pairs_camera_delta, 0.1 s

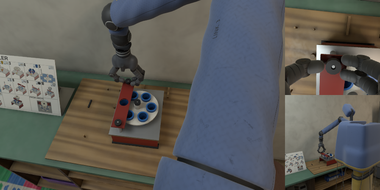R -69 -62 975, 5 61 79, 99 9 -13, 29, tips 0 -26 159, 15 25 160, -15 25 160. Camera 907, -4 -61 -79

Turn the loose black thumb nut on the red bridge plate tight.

position x=+0 y=+1 z=-1 rotation rx=-0.9 ry=-15.7 rz=-19.5 grip=-1 thumb thumb_x=+0 thumb_y=-1 thumb_z=+0 index index_x=+0 index_y=+0 index_z=+0 middle middle_x=+0 middle_y=+0 middle_z=+0
